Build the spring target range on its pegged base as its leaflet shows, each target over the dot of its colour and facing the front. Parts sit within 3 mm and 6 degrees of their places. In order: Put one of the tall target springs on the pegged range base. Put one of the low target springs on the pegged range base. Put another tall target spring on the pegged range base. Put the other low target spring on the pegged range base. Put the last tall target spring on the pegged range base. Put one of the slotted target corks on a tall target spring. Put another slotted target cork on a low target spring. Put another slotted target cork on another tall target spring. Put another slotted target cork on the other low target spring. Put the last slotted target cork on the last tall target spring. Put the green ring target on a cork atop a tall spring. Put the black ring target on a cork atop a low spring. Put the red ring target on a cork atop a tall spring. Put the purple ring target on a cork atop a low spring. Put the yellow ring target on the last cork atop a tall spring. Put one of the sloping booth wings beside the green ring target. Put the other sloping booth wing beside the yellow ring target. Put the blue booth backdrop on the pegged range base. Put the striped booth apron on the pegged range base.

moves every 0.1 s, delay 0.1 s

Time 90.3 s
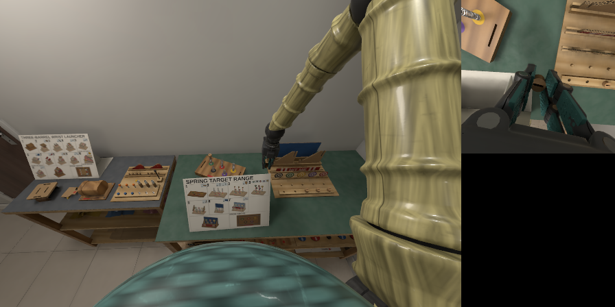C546 R544663390501600499599499484019e561498341

R449498515500503501500
R450497515500503500500
R450497515500504500500
R449498515500504501500
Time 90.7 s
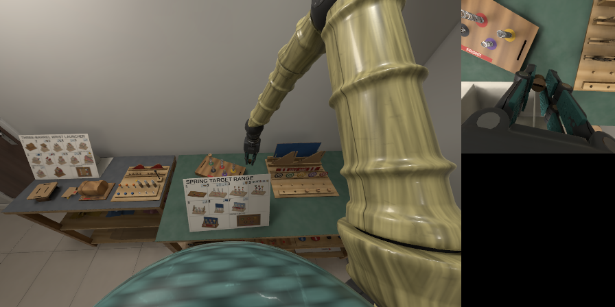C546 R522662397501600499598499478019e544501343

R449498515501503501500
R450498515501503500500
R451500515500504500500e470513503
R450504515500504501500e472517505
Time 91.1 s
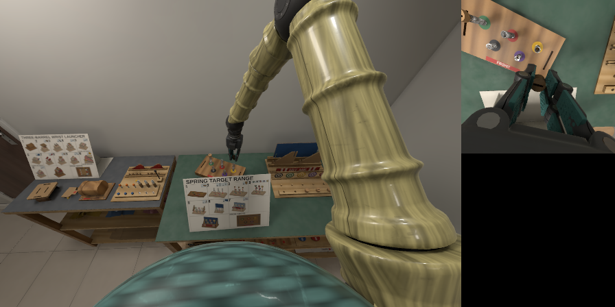C546 R500661404501600499596499473019e530506344

R452511515501503501500e469522506
R455519513501504500500e468528507
R460529511501505500500e469533508
R468537509500506500500
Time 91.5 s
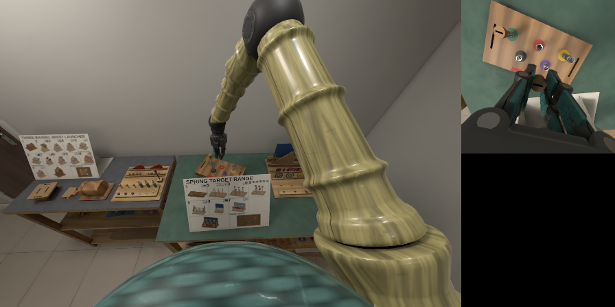C546 R479668410501600499594499467019e516518347

R479541507501504501500
R489541504501502501500
R495532501
R499520500
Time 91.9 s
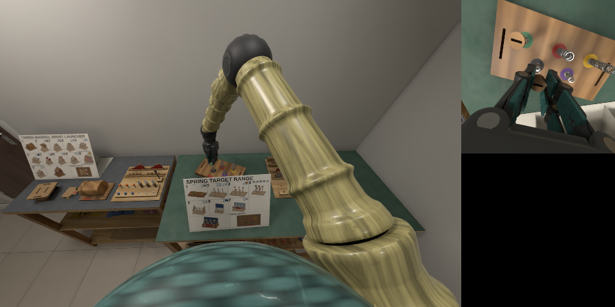C546 R471685412500600499593499462019e509533351

R500509500
hold
hold
hold
hold
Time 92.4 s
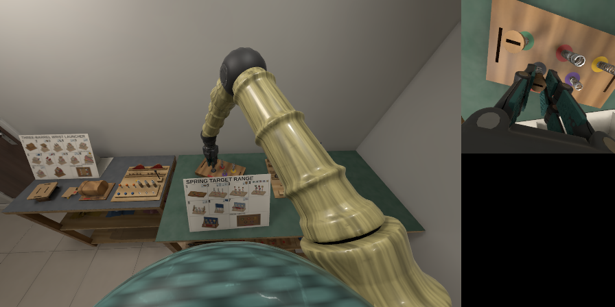C546 R471689412500600499593500462019e509535352

hold
R500502499
R500504499
R500505500
R500504500
R500504500
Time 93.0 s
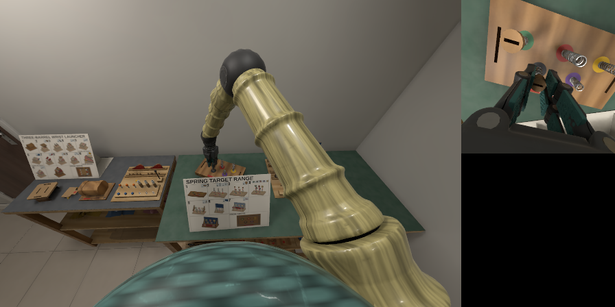C546 R471691412500600499593500462019e508536352

R500505500
R500505500
R500505500
R500504500
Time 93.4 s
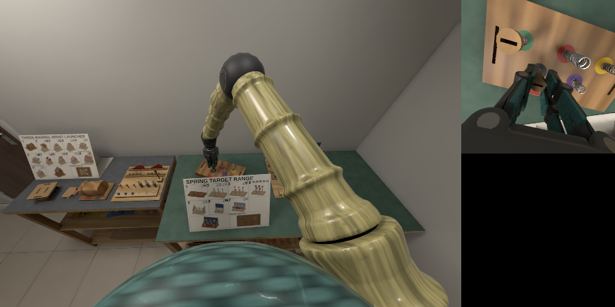C546 R471693412500600499593500462019e508538353

R500503499
hold
hold
hold
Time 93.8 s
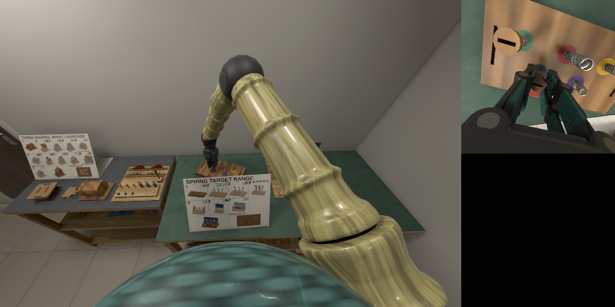C546 R471694412500600500593500462019e508539353

R500500500500500500523
hold
hold
hold
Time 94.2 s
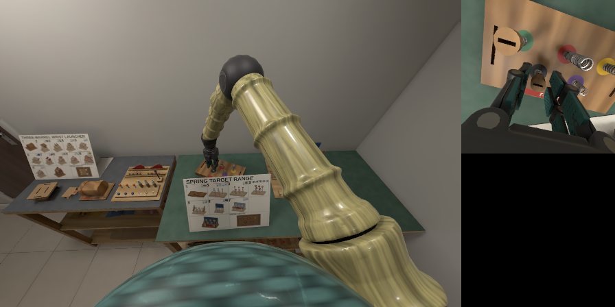C546 R471694412500600500593500462043e508539353

R500500500
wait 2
R500491500
R501479499
R505466499500498500500
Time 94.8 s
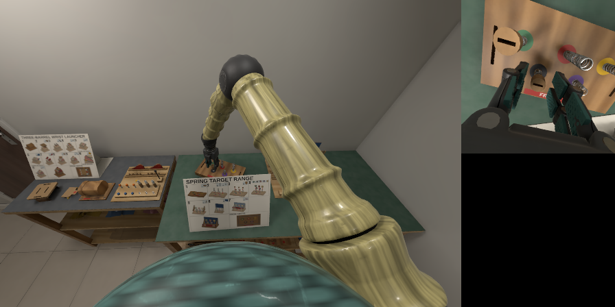C546 R471692412500600500593500462043e508535352

R511457498500497500500
R523458496500497500500
R535464494500497500500
R544474493499496500500e537470497
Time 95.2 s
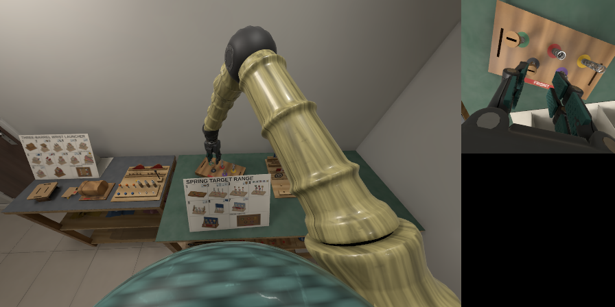C546 R478674411500600500594500466042e517519348

R550482493499496500500e541476499
R553492492499496500500e539483500
R554497492500496500500e537487501
R554500491500497499500e537490501
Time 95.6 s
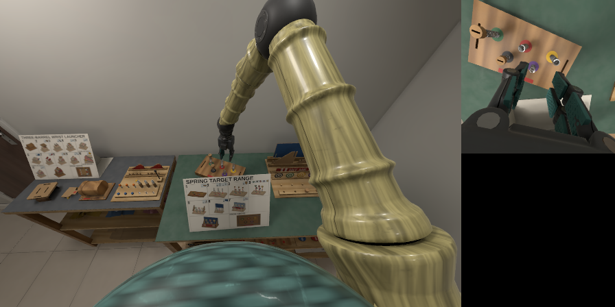C546 R500668408500600500596500472042e534510348

R554502491499497499500e537492501
R554502491499496500500
R553501492500496500500
R553502491500497499500
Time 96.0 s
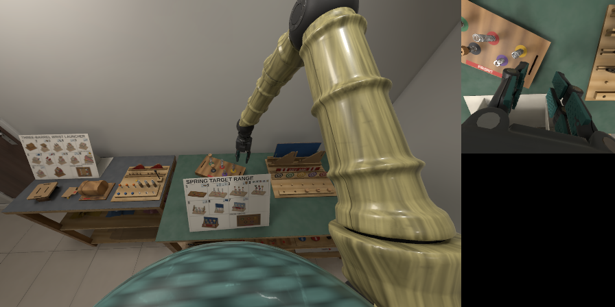C546 R524668404500600500597500477042e551507348

R553502490500497499500
R553502491500496500500
R554502492500496500500
R554502491500497499500e541499494
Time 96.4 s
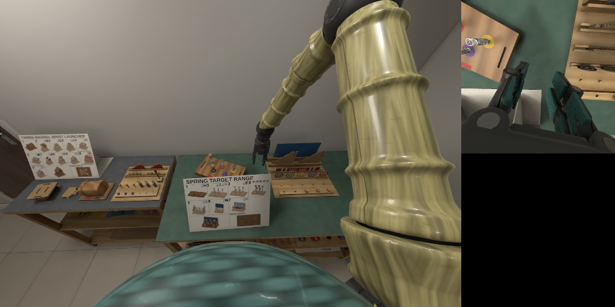C546 R548669400499600500598501483042e569505346

R554501491500497499500e542500493
R553501491499496499500
R553502490499496500500
R553503491500497500500
